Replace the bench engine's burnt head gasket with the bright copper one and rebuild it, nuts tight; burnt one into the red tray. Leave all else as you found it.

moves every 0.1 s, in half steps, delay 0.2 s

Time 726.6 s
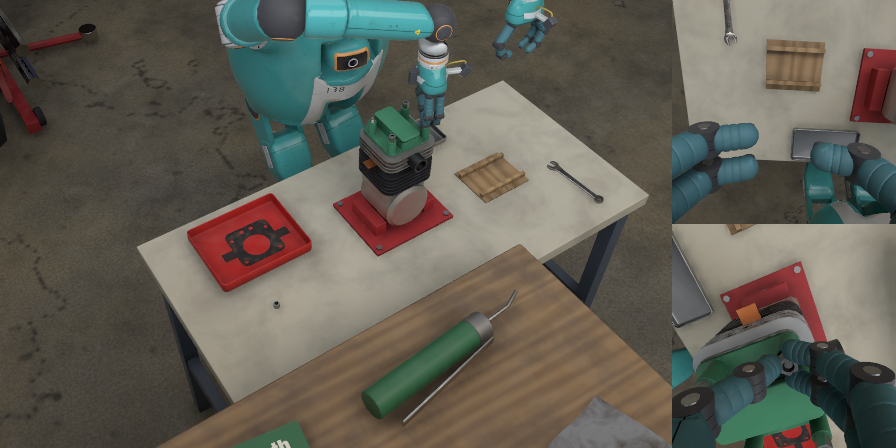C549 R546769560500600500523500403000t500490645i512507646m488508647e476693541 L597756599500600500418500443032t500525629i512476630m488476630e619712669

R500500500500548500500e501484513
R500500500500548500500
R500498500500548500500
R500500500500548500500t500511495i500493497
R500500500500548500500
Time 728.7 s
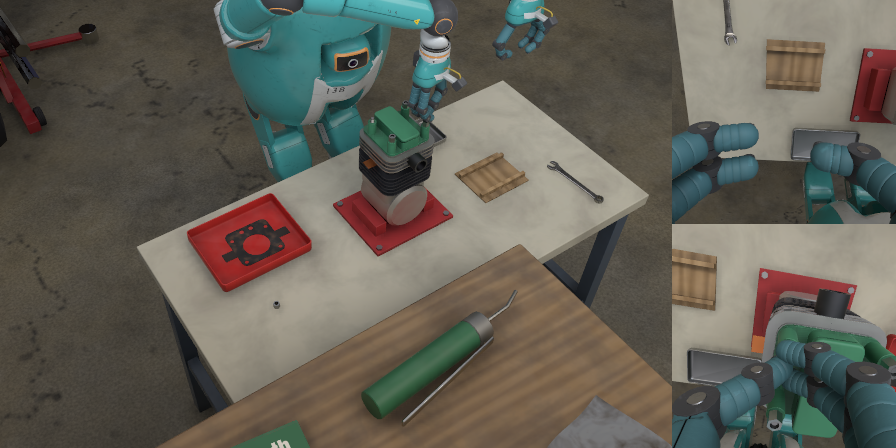C549 R547765560500600500431500427000t500497642i512504644m488505645e476685549 L597756599500600500418500443032t500525629i512476630m488476630e619712669

R500488500
R500496500
hold
hold
hold
hold
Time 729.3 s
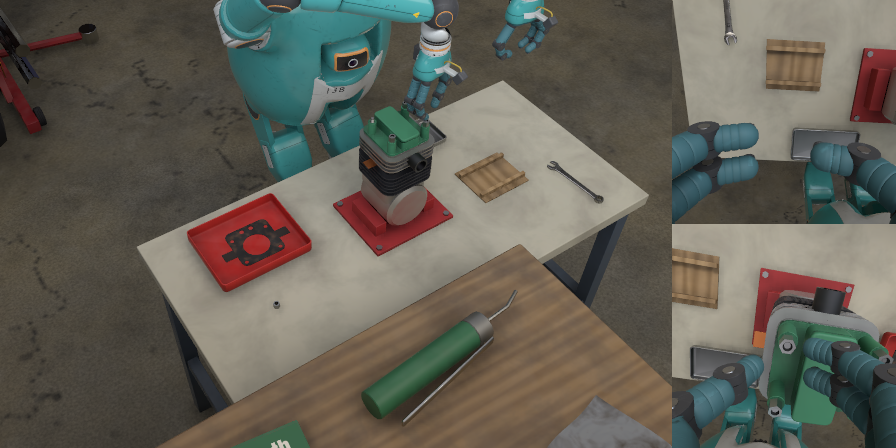C549 R547761560500600500431500427028t500477646i512522647m488522646e475684549 L597756599500600500418500443032t500525629i512476630m488476630e619713669

hold
R502502499
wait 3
R484500488500488500500t500503499i500498499m500499500
R467500471500474500500t500506498i500496499m500497499
R443500449500456500500t500502500i500499500m500499500e439510466
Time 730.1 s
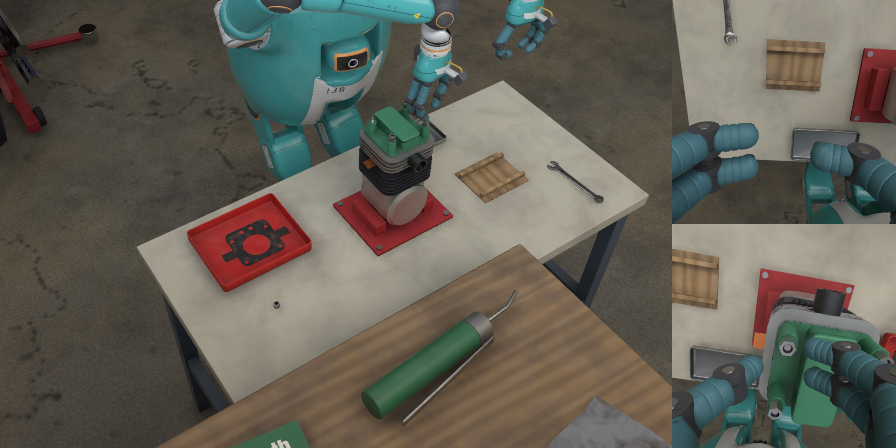C549 R547762560500600500432500426028t500477646i512522647m488522646e475684549 L597756599500600500418500443032t500525629i512476630m488476630e619712669

R424500433500440500500t500499501e419516459
R409500421500428500500m500501501e400526454
R399502413500420500500e392536456
R394504408500416500500e388540465
R394508408501414502500e394544476
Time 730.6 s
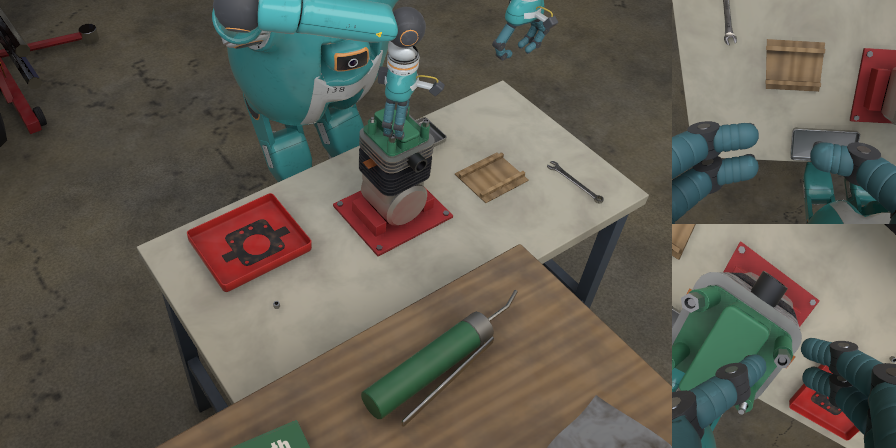C549 R528762543500600500477500403025t500478646i512520646m488521646e458688540 L597756599500600500418500443032t500525629i512476630m488476630e619712669

R398522411501412502500e402548482
R406542416500410500500e414552487
R414566422498408501500e425554490
R421588430498410501500e440552493
R429598437500414500500
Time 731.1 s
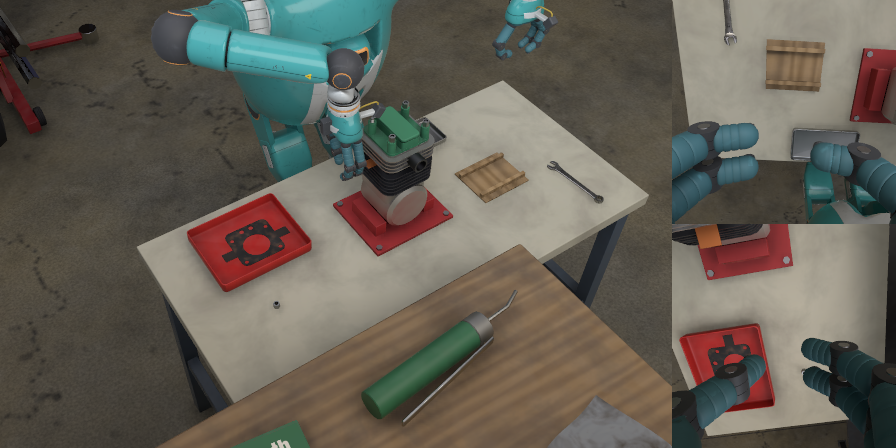C549 R501769519501600501554500416025t500478646i512520646m488521647e430700533 L597756599500600500418500443032t500525629i512476630m488476630e619712670

R433604439500414500500
R434606441500414500500
R435606443500416500500
R436608445497416499500e487536494
R440610447497416499500e495534491
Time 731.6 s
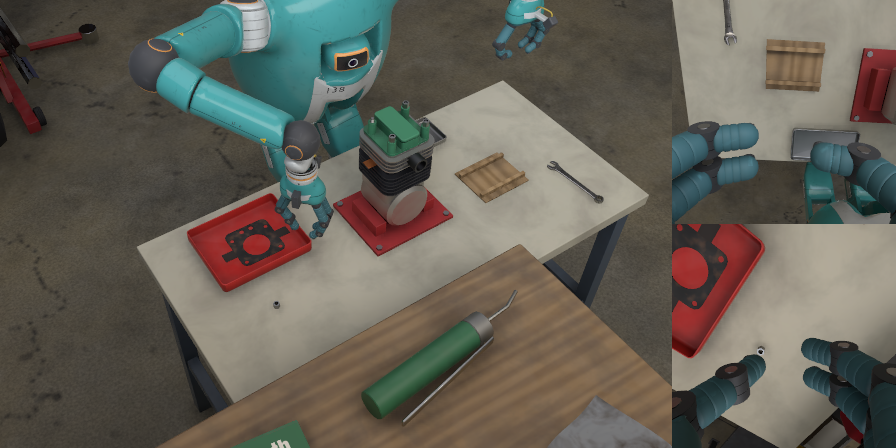C549 R482796503500600501598500480025t500478646i512520646m488521647e417714531 L597756599500600500418500443032t500525629i512476630m488476630e619712669

R449604455500422500500e505534488
R460594466500432500500
R474570475500450500500
R485546486498466501500
R494522494
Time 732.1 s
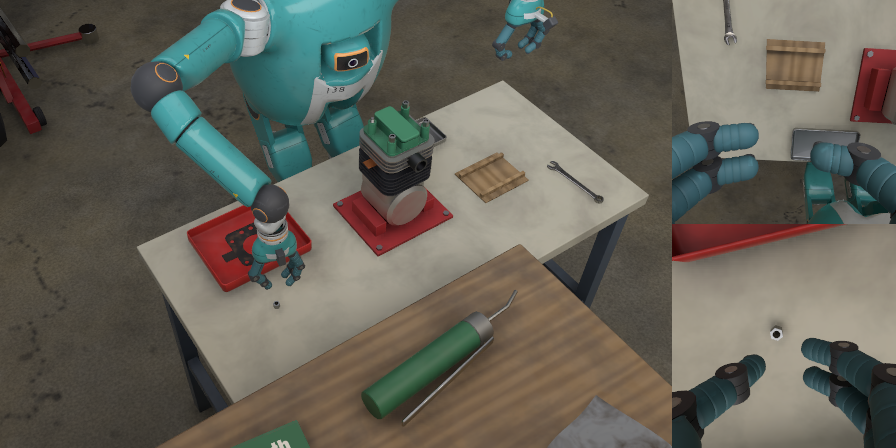C549 R468823491500600501588500547025t500478646i512520646m488521647e417724528 L597756599500600500418500443032t500525629i512476630m488476630e619712669

R499506498499494498500
R500500500
hold
R501502502
R501512502500504500500
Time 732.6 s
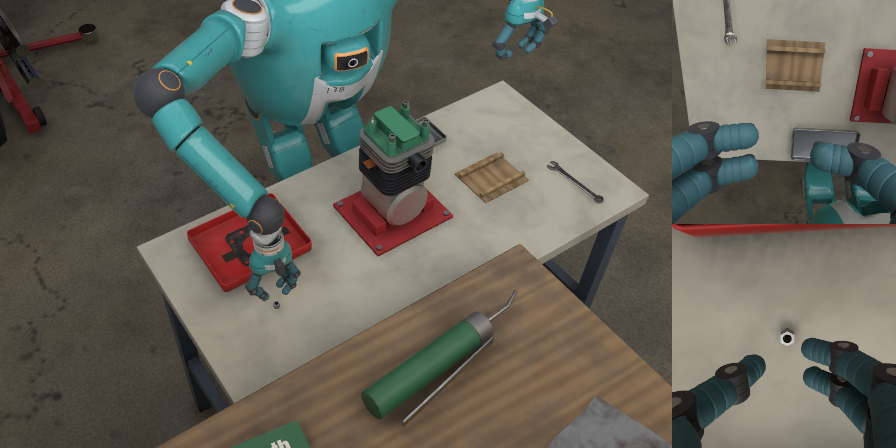C549 R467827489500600500582500557025t500478646i512520646m488521647e418727527 L597756599500600500418500443032t500525629i512476630m488476630e619712669

R500526504500506500500
R500538504
R500542504500504500500
R501536502
R500528500t500505500i500496500m500496500
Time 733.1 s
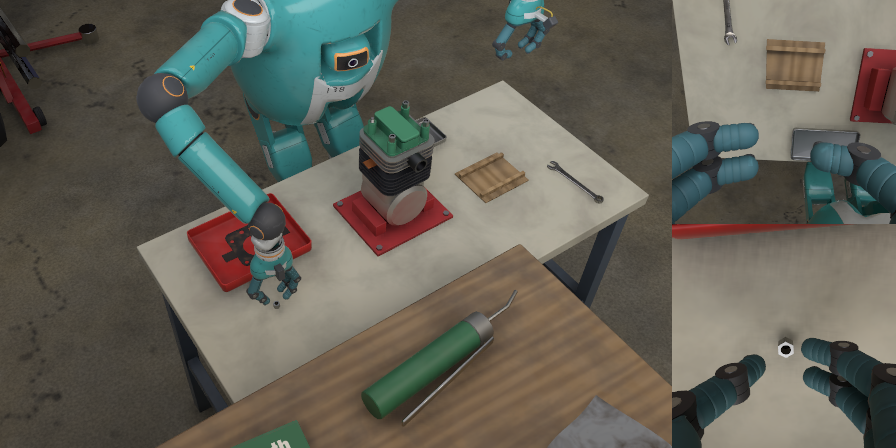C549 R467834490500600500584500554025t500478646i512520646m488521647e419729526 L597756599500600500418500443032t500525629i512476630m488476630e619712669

R501520502t500506500m500495500
R501516502i500496500m500495500
R500508500t500506500i500495500m500495500
Rt500505500m500495500
Rt500506500i500496500m500495500
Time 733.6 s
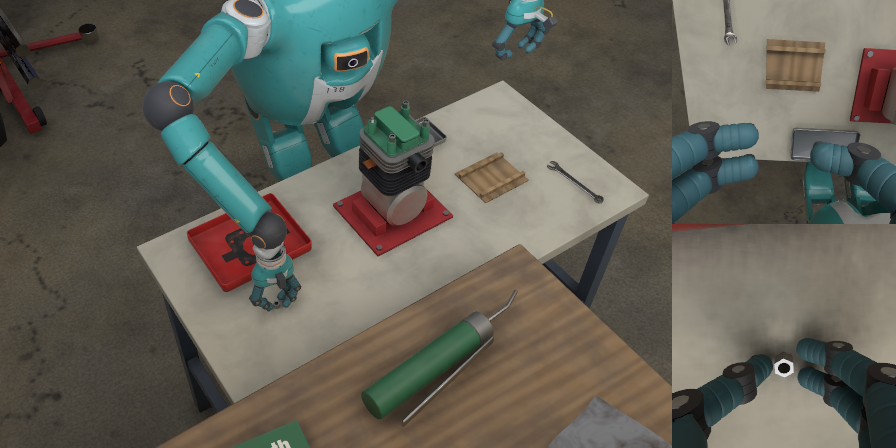C549 R467839490500600500585500553015t500484646i512516646m488516647e421733525 L597756599500600500418500443032t500525629i512476630m488476630e619712669

R500504500t500506500i500495500m500495500
Rt500506500m500495500
Rt500506500i500495500m500494500
R501502502t500500499i500495500m500499500
R501490502t500500499i500494500m500500499
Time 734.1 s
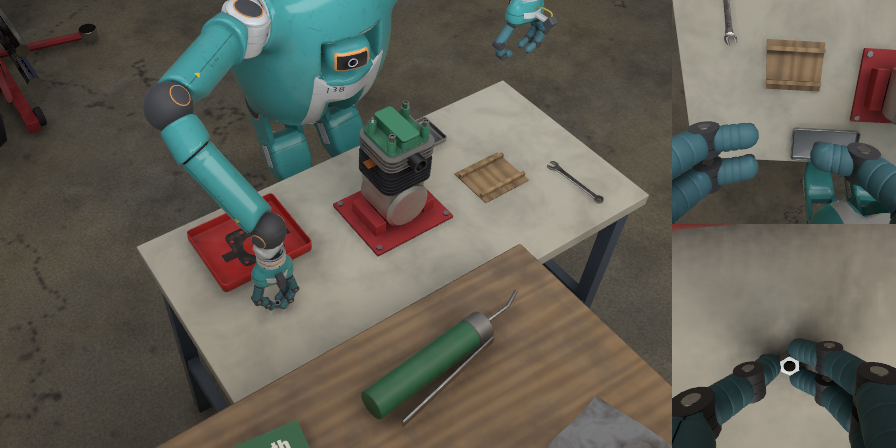C549 R467839490500600500585500553004t500490646i512511647m488511647e421733525 L597756599500600500418500443032t500525629i512476630m488476630e619712669

R501474502500494500500t500502499i500496500m500497499e491484505
R503448505500480500500t500508497i500498498m500495498e485468511
R508428514500464500500t500511496i500497497m500493498
R516402521500446500500i500496497
R521390532500434500500t500508497i500494498
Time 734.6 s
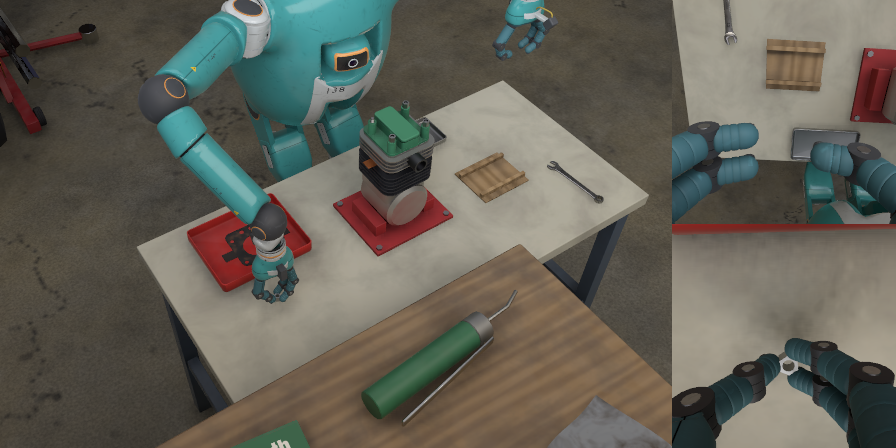C549 R468831491500600500579500561002t500490646i512509647m488510647e419730526 L597756599500600500418500443032t500525629i512476630m488476630e619712669

R531380542500428500500m500492497
R539382556501424502500t500508497i500493497m500491497
R546386564501424502500t500509496i500492496e495464515
R550392568503424501500t500510496i500492497e506462510
R551394570503426501500
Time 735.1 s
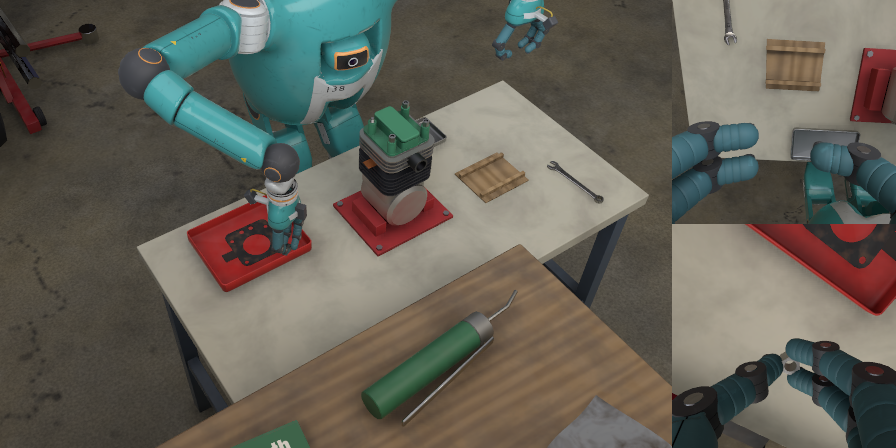C549 R476801502500600499527501596001t500491646i512509647m488509647e411720532 L597756599500600500418500443032t500525629i512476630m488476630e619712670

R551392570500426500500i500493498
R552396571500424500500
R554402575500422500500
R562418584501422502500e553460495
R571436595501420502500e566456494
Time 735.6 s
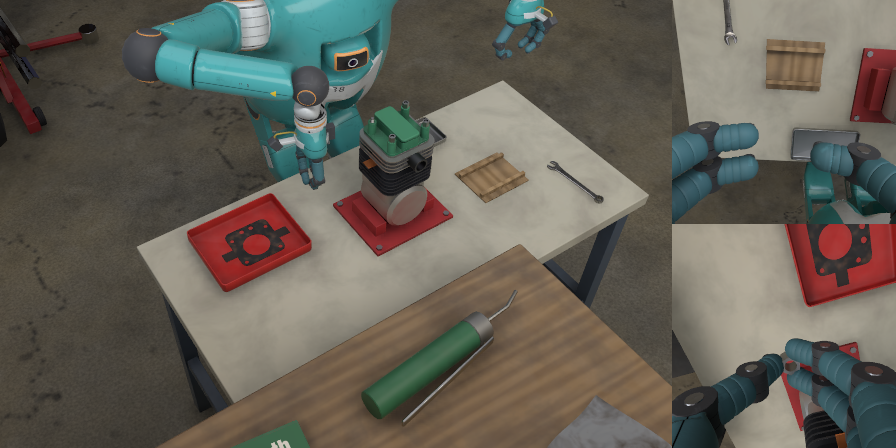C549 R490773522501600499458501591001t500492646i512509647m488509647e414710534 L597756599500600500418500443032t500525629i512476630m488476630e619712669

R578460603502420499500
R580482607502422499500
R574496601500430500500e595476494
R566500591500440500500e591476501
R551502570502454499500
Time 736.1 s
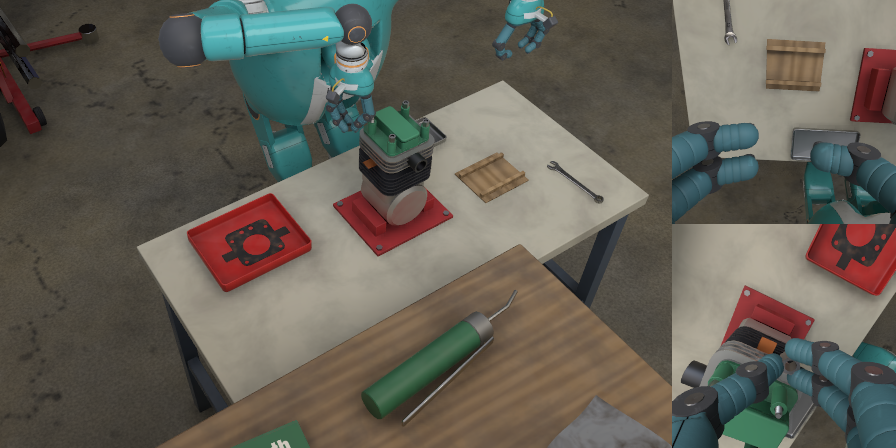C549 R509760548500600500408501539001t500492646i512509647m488509647e433701532 L597756599500600500418500443032t500525629i512476630m488476630e619712669

R535508545502468499500
R517516522502484499500
R505520509
R500514500
hold
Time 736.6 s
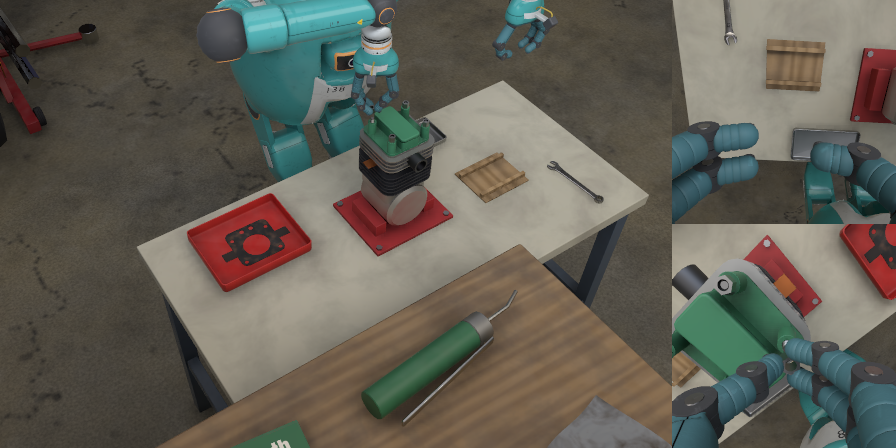C549 R519763562500600500400500508001t500492646i512509647m488509647e450699532 L597756599500600500418500443032t500525629i512476630m488476630e619712669

hold
hold
R500504500
R503508501
R503510501
R503510501
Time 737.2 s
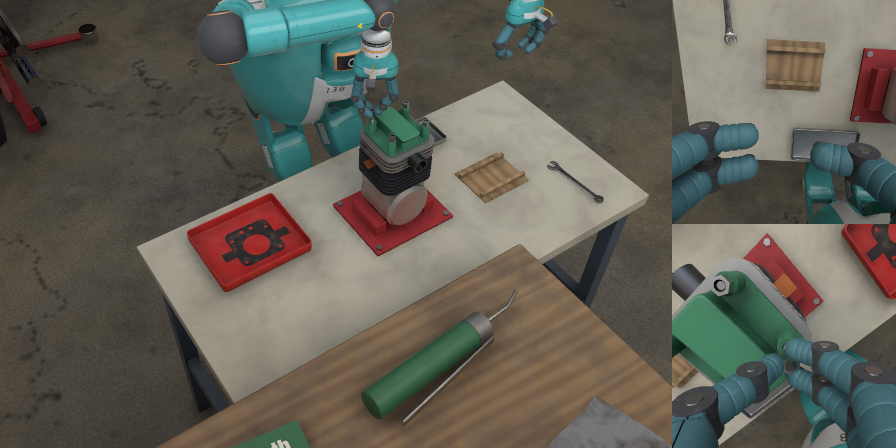C549 R519764562501600500400501509001t500492646i512509647m488509647e450699531 L597756599500600500418500443032t500525629i512476630m488476630e619712669

R500510500
R500510500
R500510500t500509496i500492496m500491496
R500510500
R500510500
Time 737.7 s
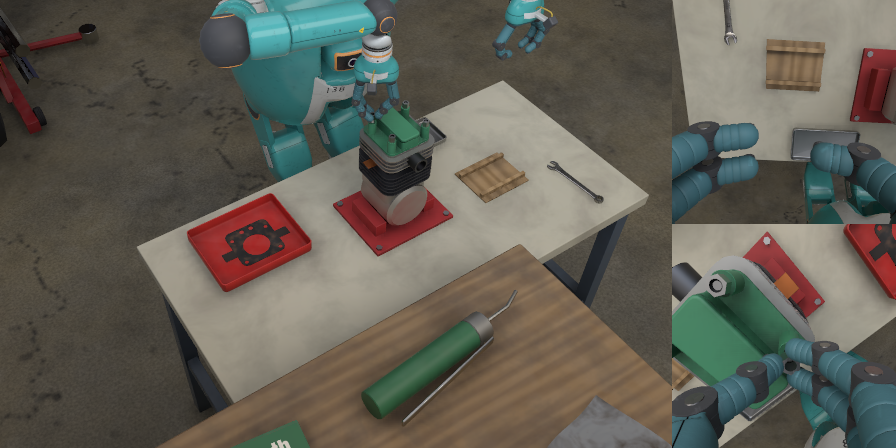C549 R519767562501600500400501509001t500492646i512509647m488509647e451701531 L597756599500600500418500443032t500525629i512476630m488476630e619712669

R500510500
R500500500
hold
hold
hold
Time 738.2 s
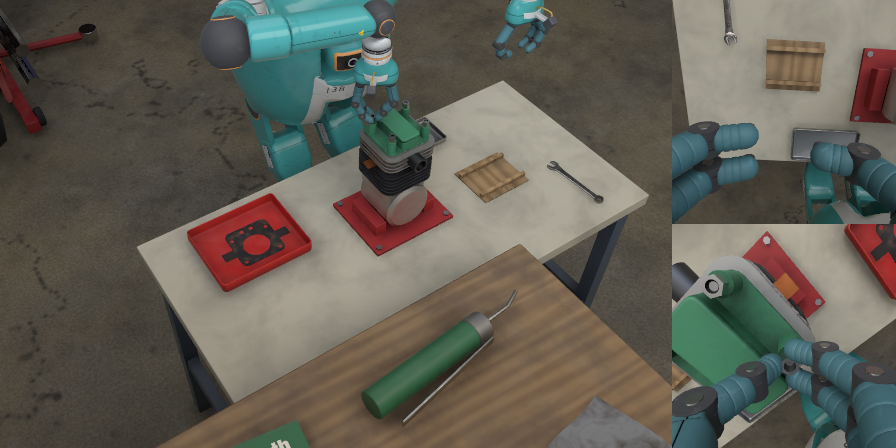C549 R519768562501600500400501509000t500491646i512508646m488509647e451701530 L597756599500600500418500443032t500525629i512476630m488476630e619712669

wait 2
R502500499500546500500
R501500497500592500500e499482510
R500500496500610500500
R498500497500612500500e494476513
R498500497500612500500
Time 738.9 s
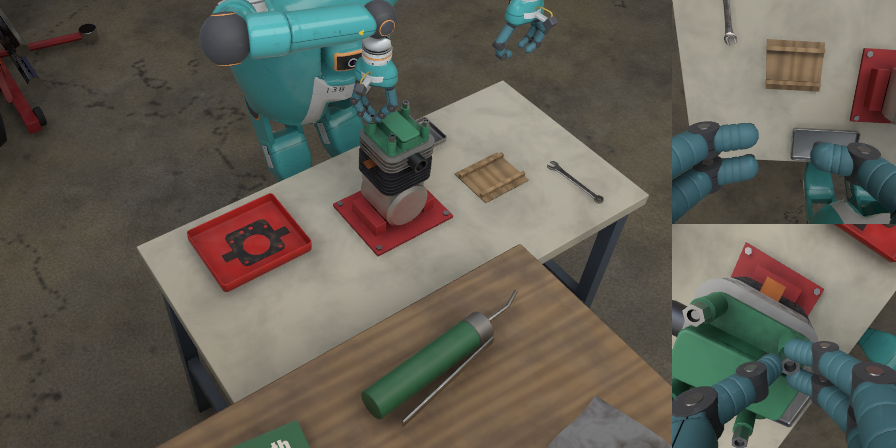C549 R519768562500600500413500549000t500491646i512509646m488509647e451699531 L597756599500600500418500443032t500525629i512476630m488476630e619712669

R496500498499612498500e495478515
R497500499499612498500
R497500499500612500500e496474516
R497500499502610499500
R497500502500610500500e496476516
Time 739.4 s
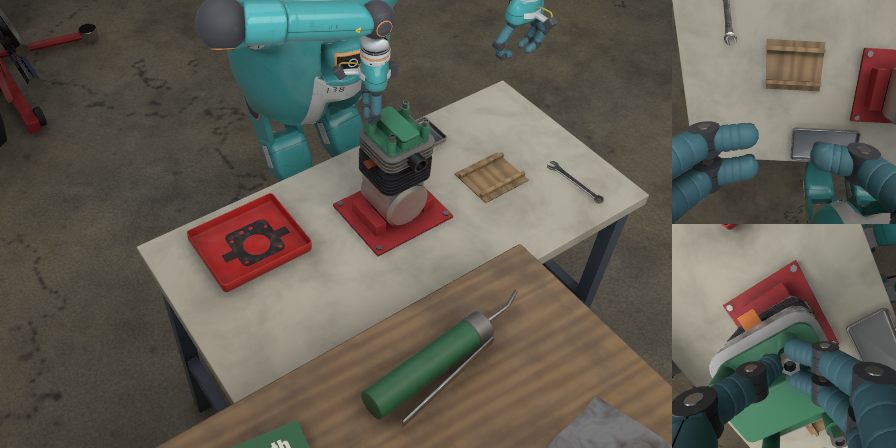C549 R518768561500600500498500600000t500491646i512508646m488509647e450694535 L597756599500600500418500443032t500525629i512476630m488476630e619712669

R497500502500612500500
R497500502500612500500
R498500504500612500500
R498500504500612500500e499496503
R498500504499612498500
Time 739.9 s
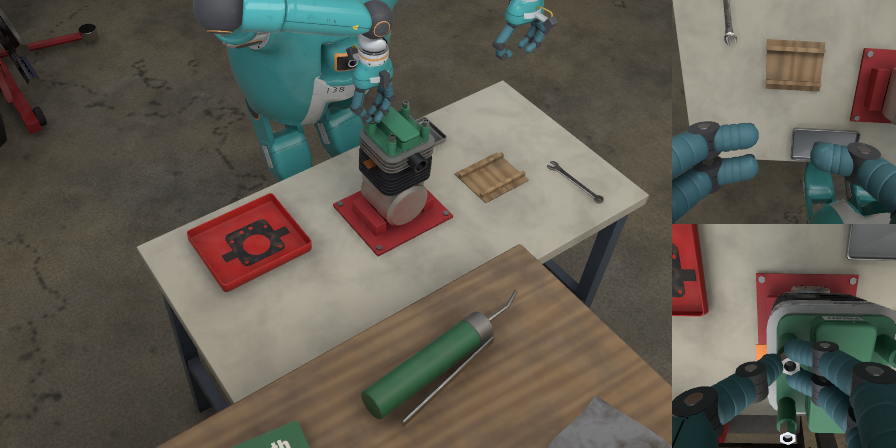C549 R517768561500600500585500553000t500491646i512509646m488509647e449688539 L597756599500600500418500443032t500525629i512476630m488476630e619712669

R499500503499612498500e499500498
R500500504500612500500
R500500504502612499500e503504498
R502500503502614499500
R502500503500612500500e503504498
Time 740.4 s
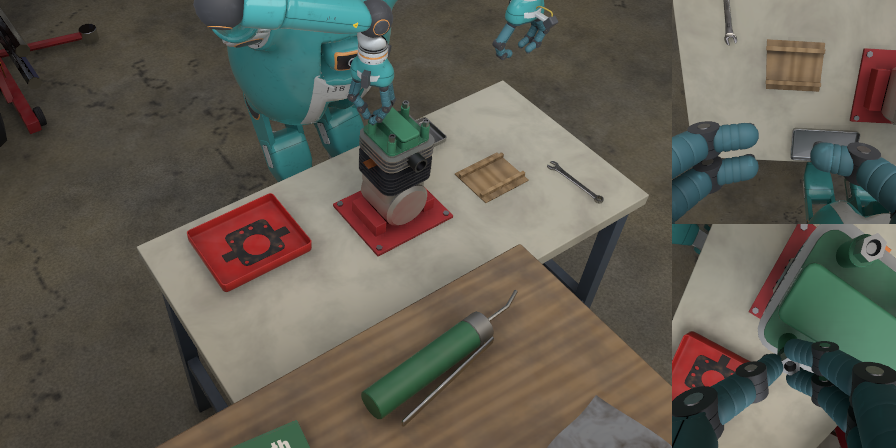C549 R517768563500600500589500455000t500491646i512509646m488509647e449687540 L597756599500600500418500443032t500525629i512476630m488476630e619712670

R502500503500612500500
R504500502500612500500e503502498
R504500502500612500500
R503500501500612500500e504500500
R503500501499612498500
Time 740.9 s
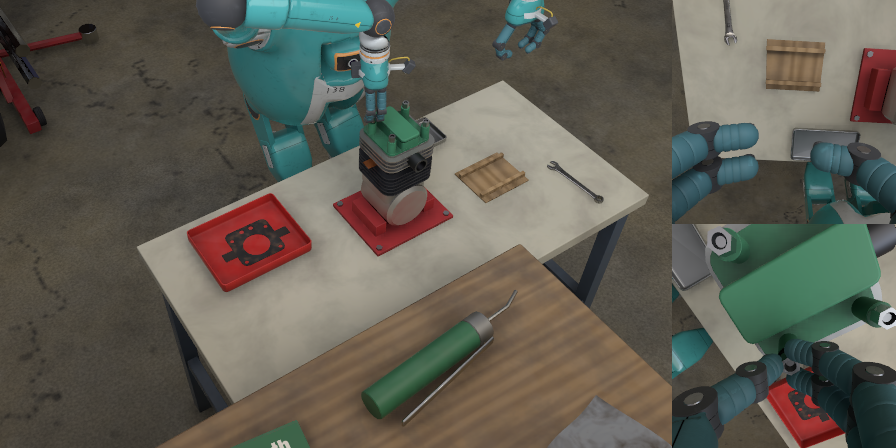C549 R518768563500600500506500400000t500491646i512509646m488509647e450687540 L597756599500600500418500443032t500525629i512476630m488476630e619712669

R503500501500606500500
R503500501500566500500
R501500502500524500500
hold
hold
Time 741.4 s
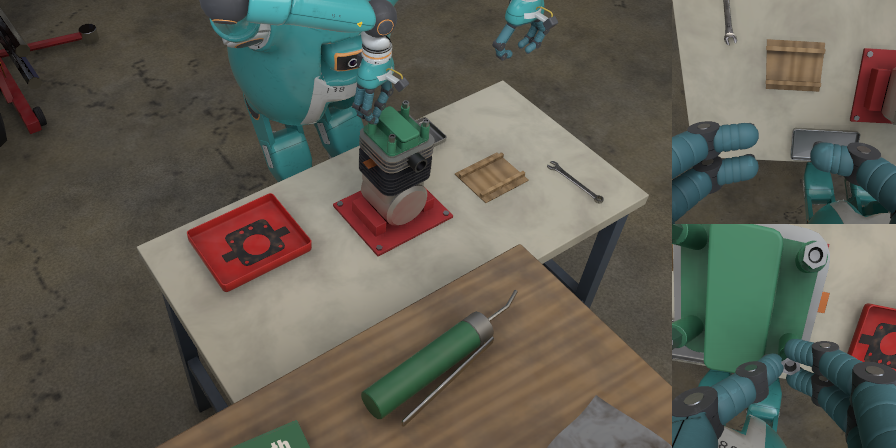C549 R519768563500600500432500427000t500491646i512509646m488509647e452685542 L597756599500600500418500443032t500525629i512476630m488476630e619712669

Rt500507497i500495498m500494497
Rt500502499i500498499m500498499
R499500503500494500500t500499500i500501500m500501500
R498500501500484500500t500498500i500502500m500502500
R498500501500446500500t500496500i500503500m500503500
R498502501500406500500t500496500i500504500m500504500e496520481
R498502501500386500500t500493500i500507500m500507500
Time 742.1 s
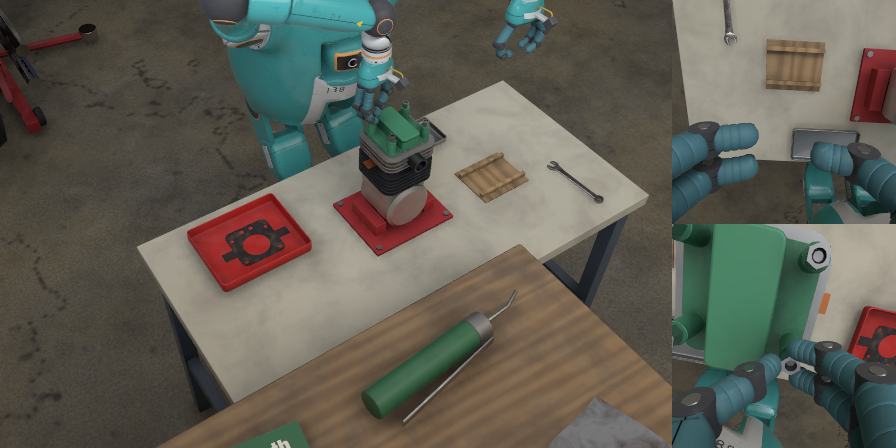C549 R519768563500600500439500421004t500490646i512511647m488511647e451685541 L597756599500600500418500443032t500525629i512476630m488476630e619712669

R499500498500382500500i500506500
R499500498501384502500t500497500i500504500m500505500e496526481
R499500498501384502500i500499500m500501500
R497500499500382500500i500498500m500499500
R498500497500382500500e497522486
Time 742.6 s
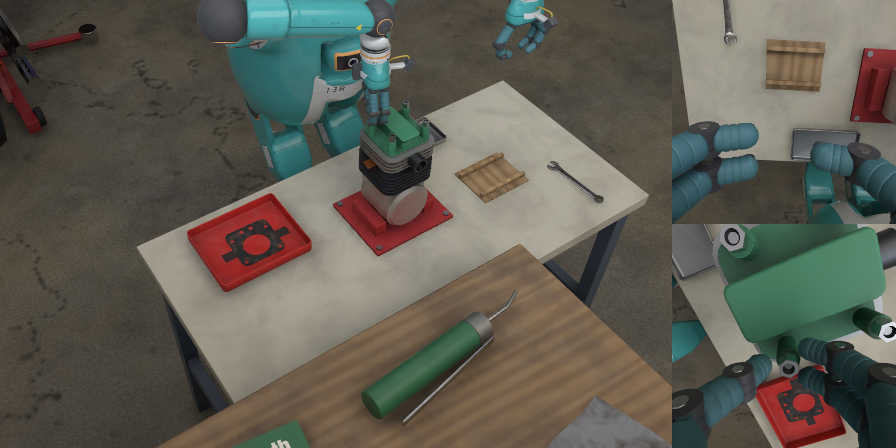C549 R518769563500600500537500407018t500483646i512518647m488518647e451692536 L597756599500600500418500443032t500525629i512476630m488476630e619712669

R498500497500384500500
R499500498500384500500
R499500498498382501500e502522487
R501500497498382501500
R501500497501382502500e503520489
